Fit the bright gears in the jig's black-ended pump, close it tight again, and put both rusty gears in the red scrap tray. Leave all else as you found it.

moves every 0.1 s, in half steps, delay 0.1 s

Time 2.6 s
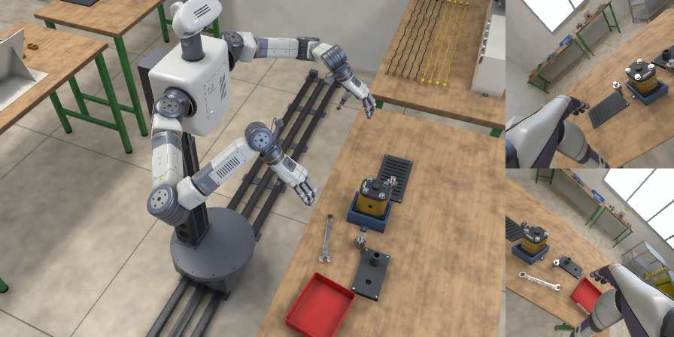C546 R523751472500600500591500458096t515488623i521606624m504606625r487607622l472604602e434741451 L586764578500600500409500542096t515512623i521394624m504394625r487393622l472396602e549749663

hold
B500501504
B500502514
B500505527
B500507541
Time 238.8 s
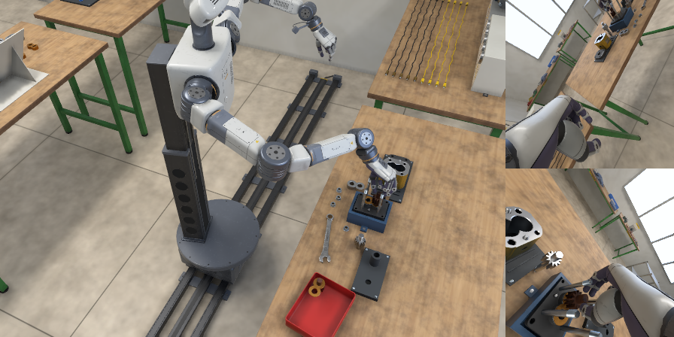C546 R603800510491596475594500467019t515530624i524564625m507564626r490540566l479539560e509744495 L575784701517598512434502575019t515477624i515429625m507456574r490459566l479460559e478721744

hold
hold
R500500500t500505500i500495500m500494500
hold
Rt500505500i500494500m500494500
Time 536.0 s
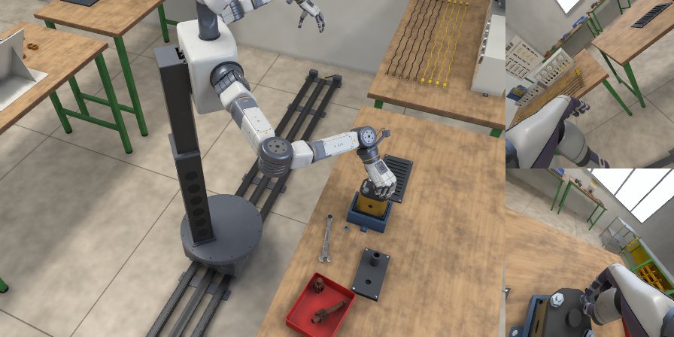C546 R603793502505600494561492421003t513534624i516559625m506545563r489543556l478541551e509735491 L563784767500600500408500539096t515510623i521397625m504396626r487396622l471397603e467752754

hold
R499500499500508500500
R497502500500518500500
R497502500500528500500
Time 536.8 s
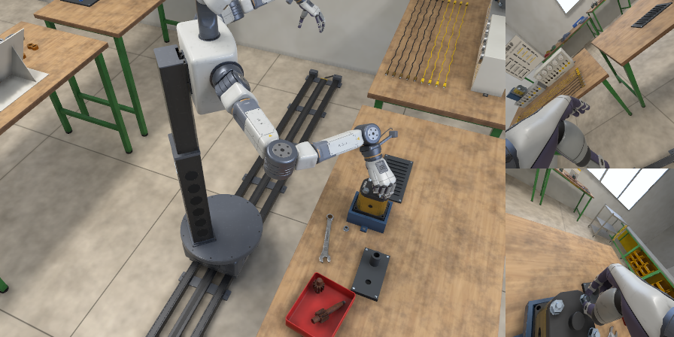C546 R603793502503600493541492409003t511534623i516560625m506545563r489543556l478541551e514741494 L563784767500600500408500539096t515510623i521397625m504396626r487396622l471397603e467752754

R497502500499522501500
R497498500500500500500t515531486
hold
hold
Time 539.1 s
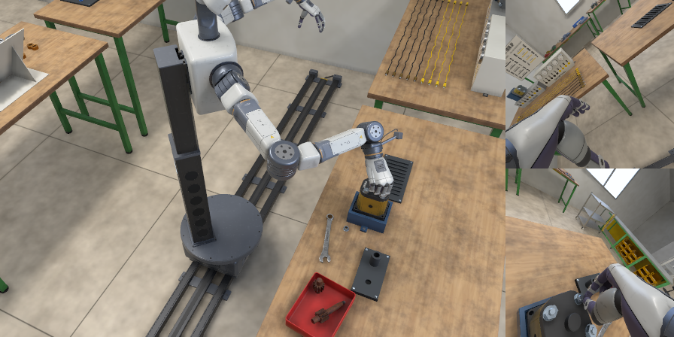C546 R601792501502600492528492404000t515541620i518551622m506545563r489543557l478541551e516743495 L563784767500600500408500539096t515510623i521397625m504396626r487396622l471397603e467752754

Rt500482504i497518505m500500506r500499507l501498506
Rt500488503i499511502m500501504
Rt500497501i499503500m500500502r500500502
Rm500500502l500500502
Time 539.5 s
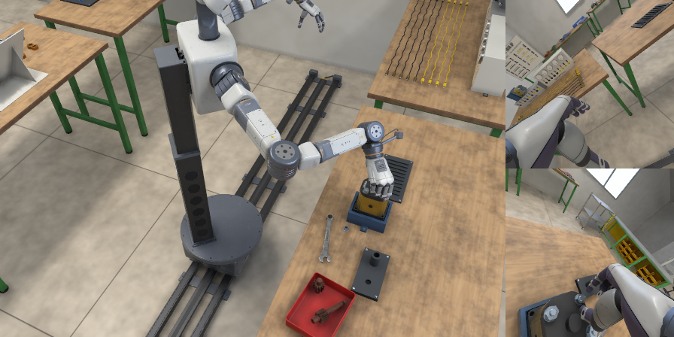C546 R601792501502600492528492405016t515525623i516568627m506544571r490540564l478539558e516743495 L563784767500600500408500539096t515510623i521397625m504396626r487396622l471397603e467752754

R500500500500498500500t500502500r500500501
R507490505501490499500i499500500m500500501
R511480506503480497500m500499501
R510482505501450499500t500501501
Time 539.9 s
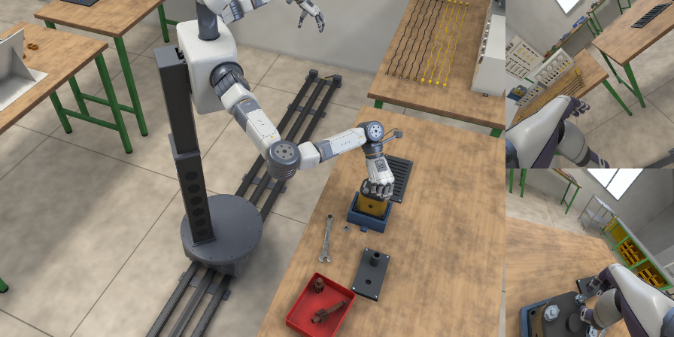C546 R601791501502600492531492405017t515525624i515570626m506545573r490540566l478539560e516743495 L563784767500600500408500539096t515510623i521397625m504396626r487396622l471397603e467752754

R503492500500422500500m500499501
R499498499500402500500t500501500
R496498498501398499500
R497500500501402499500t500501500
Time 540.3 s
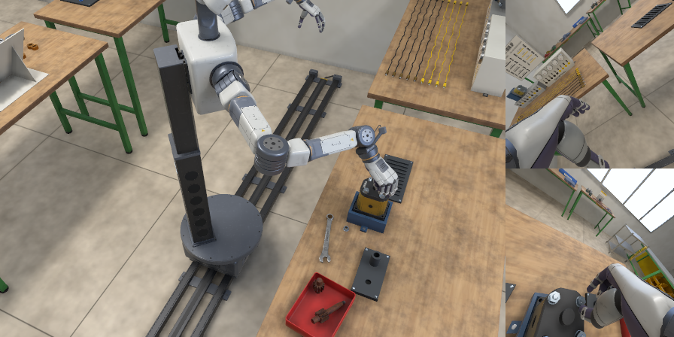C546 R603789501505600495575493435015t515526624i515570626m506543574r490540566l478539560e507731490 L563784767500600500408500539096t515510623i521397625m504396626r487396622l471397603e467752754

R499500499501410499500
R501500499501420499500
R503498497501432499500
R502498496501442499500
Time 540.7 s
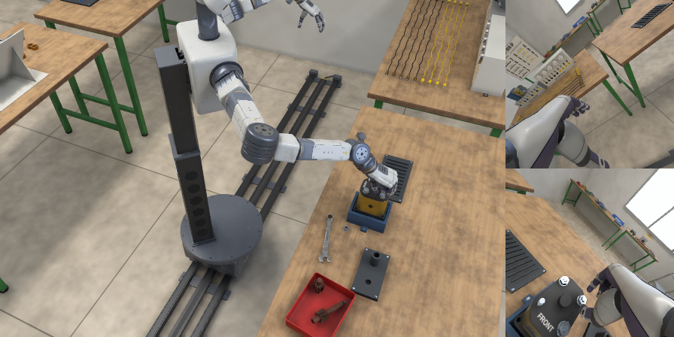C546 R602789502507600499599493488014t515527624i515570626m506543574r490540566l478539560e498717488 L563784767500600500408500539096t515510623i521397625m504396626r487396622l471397603e467752754

R502498496500446497500
R501498499500450497500
R500500500501454499500
R500500500500468500500
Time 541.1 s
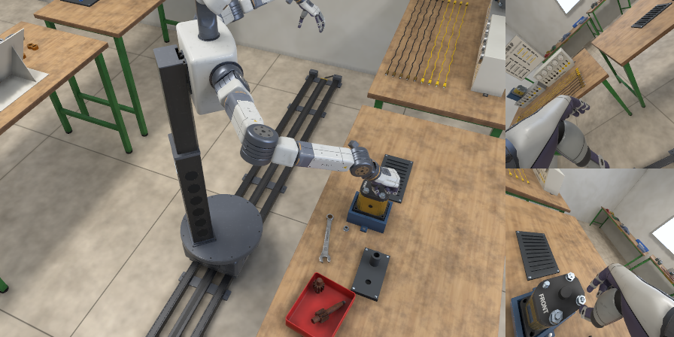C546 R603789501508600502597492523014t515527624i515570626m506543574r490540566l478539560e498718487 L563784767500600500408500539096t515510623i521397625m504396626r487396622l471397603e467752754

R501500501500480500500
R500500503500490500500
hold
hold
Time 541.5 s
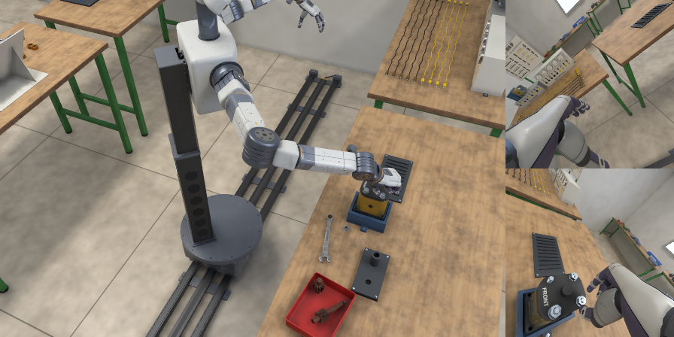C546 R603789502508600503593492535014t515527624i515570626m506543574r490540566l478539560e499721487 L563784767500600500408500539096t515510623i521397625m504396626r487396622l471397603e467752754

hold
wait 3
R500512500500498500500
R500524500499496501500
R500526500499496501500
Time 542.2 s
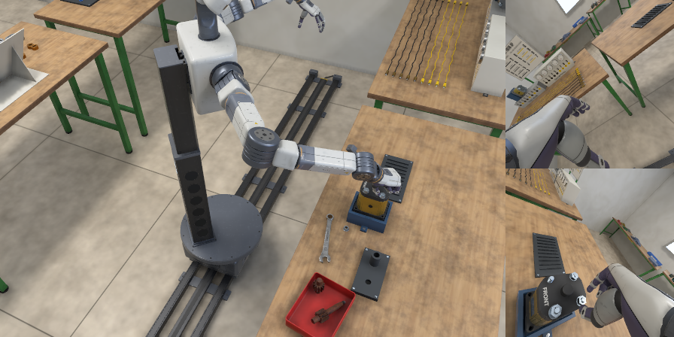C546 R603789502508600503593492536014t515527624i515570626m506543574r490540566l478539560e499721487 L563784767500600500408500539096t515510623i521397625m504396626r487396622l471397603e467752754

R501518499
hold
R501502501
hold
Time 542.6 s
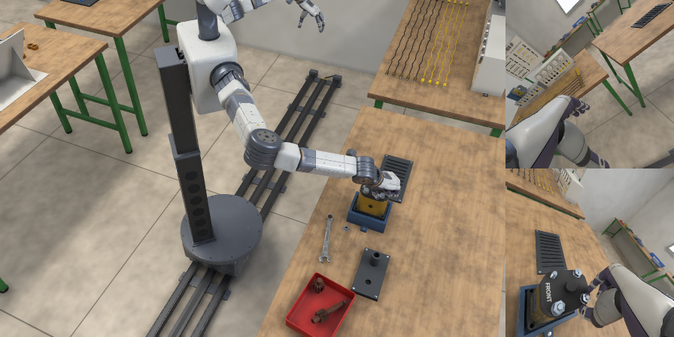C546 R603793501507600503592492538014t515527624i515570626m506543574r490540566l478539560e500723488 L563784767500600500408500539096t515510623i521397625m504396626r487396622l471397603e467752754

hold
R500500500
Rt500505500i500494500
hold
Rt500505500i501494500
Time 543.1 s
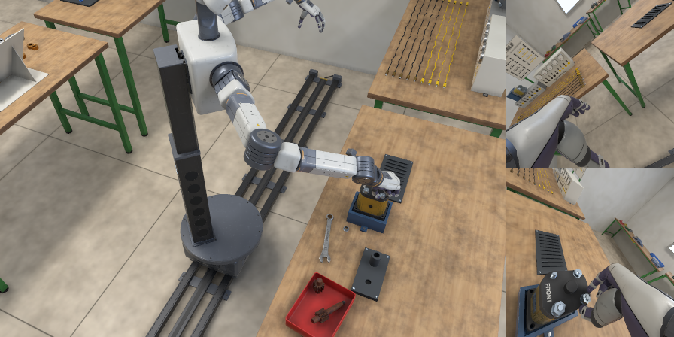C546 R603793502507600503592492537013t515528624i515568626m506543574r490540566l478539560e500723488 L563784767500600500408500539096t515510623i521397625m504396626r487396622l471397603e467752754

Rt500504500i501493500
Rt500500499i501493500
Rt501505499i501493498
R500502500t502518494i503481492m500500498r500500498l501500498
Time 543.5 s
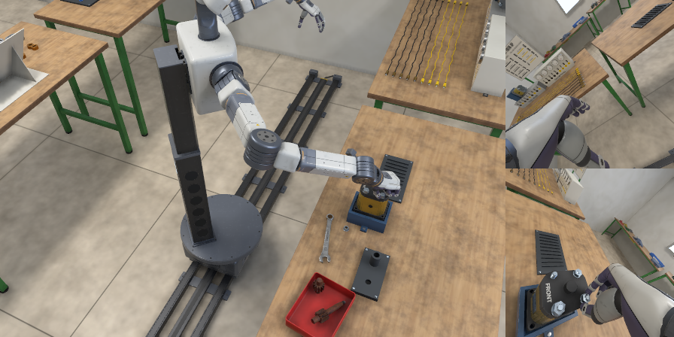C546 R603793502507600503592492537006t515532625i516562627m506543574r490540566l478539560e500723488 L563784767500600500408500539096t515510623i521397625m504396626r487396622l471397603e467752754

Rt503529488i505471485m500500497r500500497
Rt505532486i506468483m500500497r500500497l501501497
Rm500500497r500500497
Rt505530487i506468484m500500497r500500497l501500497
Rm500500497r500500497l500500498
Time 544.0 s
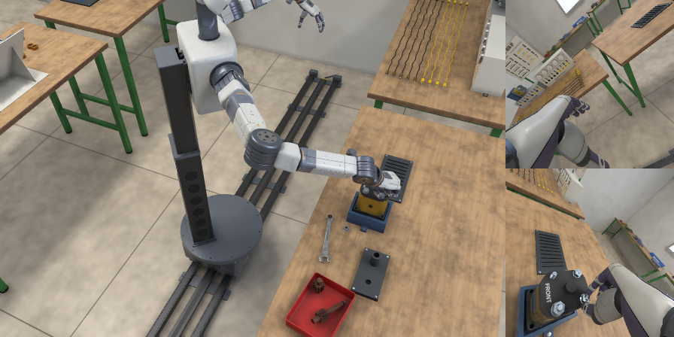C546 R603793501507600503592493537002t514534624i516560626m506543571r490540563l479540557e500723488 L563784767500600500408500539096t515510623i521397625m504396626r487396622l471397603e467752754

hold
Rm500500497r500501497l500500498
R499502499501504499500
R497502500501510499500t506530486m500500497r500501497l500501498
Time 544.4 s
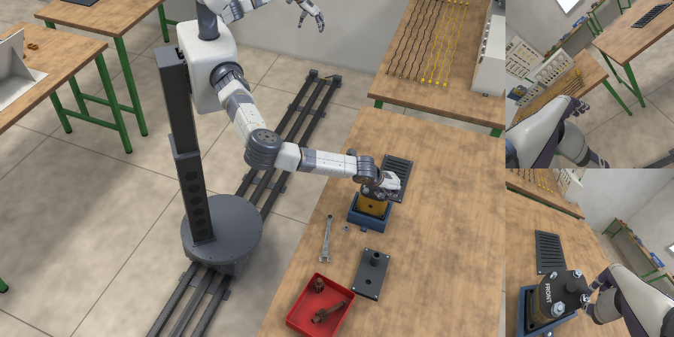C546 R603793502507600503592493537003t513534624i516560626m506544567r490541559l479540554e500723488 L563784767500600500408500539096t515510623i521397625m504396626r487396622l471397603e467752754

R497502500500520500500
R497502500500534500500m500501497r500501498l500501498
R499502501500540500500
R500502500500540497500
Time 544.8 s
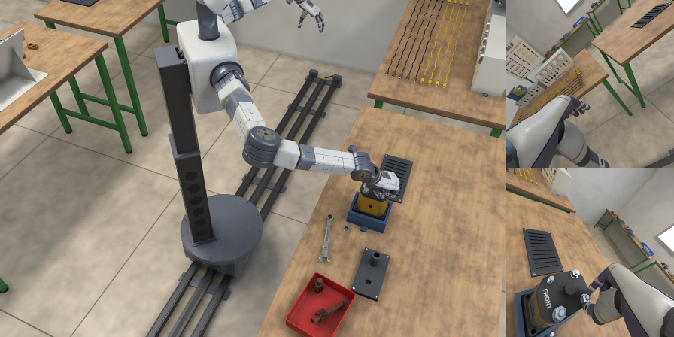C546 R603793502507600502597493521002t511535623i516560626m507544564r490542556l478541551e499721487 L563784767500600500408500539096t515510623i521397625m504396626r487396622l471397603e467752754

R499502499500538497500t510529487r499502500l500501500
R499502499500538500500
R499502499500536500500t514528487
R500502497500536500500
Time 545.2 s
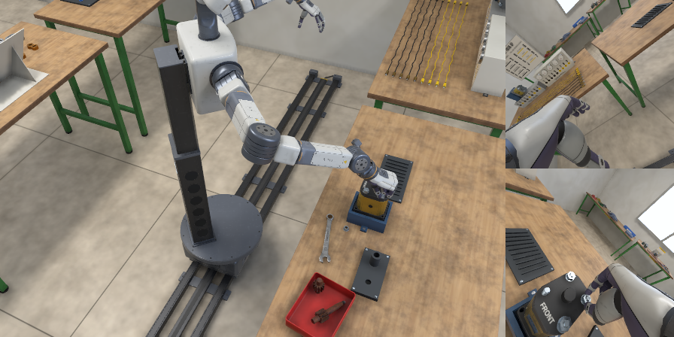C546 R603793502508600500600492500001t508536623i516560626m507545563r490543556l478542551e499718488 L563784767500600500408500539096t515510623i521397625m504396626r487396622l471397603e467752754

R499502496500536500500
R499502496500538500500
R499502496500534500500t516528487
R497502497500526500500
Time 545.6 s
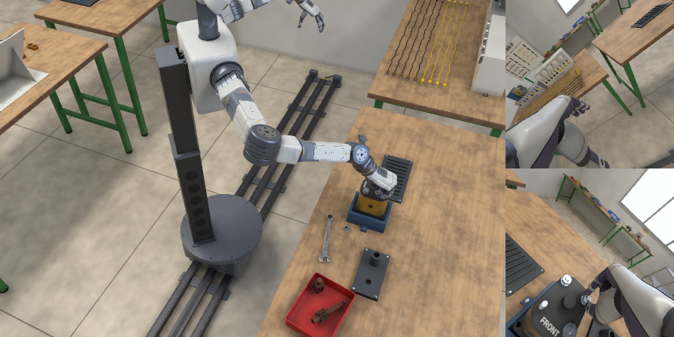C546 R603793502508600498596492473000t507536622i517559626m507545563r490543556l478542551e500719488 L563784767500600500408500539096t515510623i521397625m504396626r487396622l471397603e467752754

R499500499500496500500t519529487
hold
hold
Rt520530486i505470485
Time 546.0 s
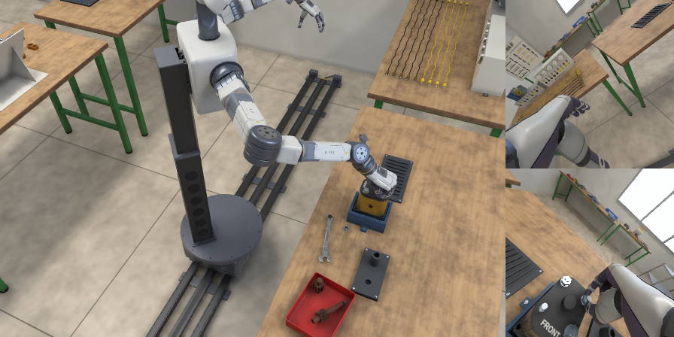C546 R603793502508600498596492473001t507536623i517559626m507545563r490543556l478542551e500720488 L563784767500600500408500539096t515510623i521397625m504396626r487396622l471397603e467752754

hold
Rt516523491i503477490
Rt506508498i501492497
Rt500499500i500501500
Rt500497500i500503500
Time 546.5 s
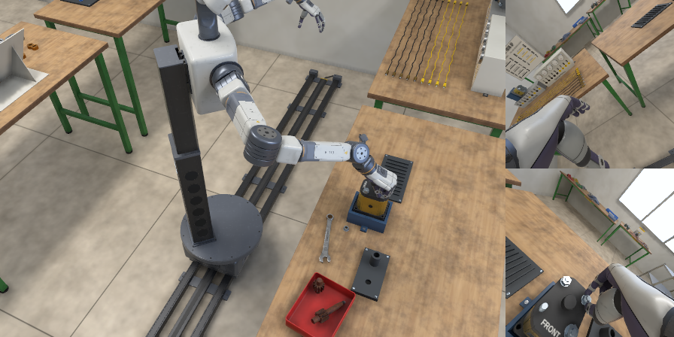C546 R603793502508600498596492473001t507536623i517560626m507545563r490543556l478542551e500720488 L563784767500600500408500539096t515510623i521397625m504396626r487396622l471397603e467752754

Rt501495500i500504500
Rt505492501i499505499m500499505r500498503l501498502
Rt508491502i498505499m500498507r500499503l500499503
Rt510492502i499502500m500499507r500498506l501498505
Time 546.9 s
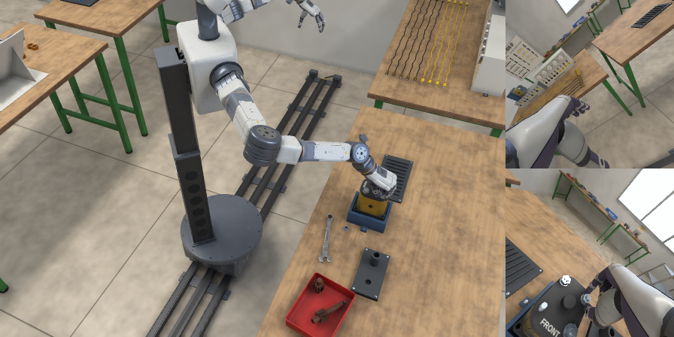C546 R603793502508600498596492473009t509531623i516566625m507544566r490542558l478541552e500720488 L563784767500600500408500539096t515510623i521397625m504396626r487396622l471397603e467752754

R500498500t509493502m500500503r500499504
R494482500t507495501i500498500m500500502l500500502
R480466496500504500500t504497501m500500502r500500502l500500502
R444468489501512501500t499502500r500500502
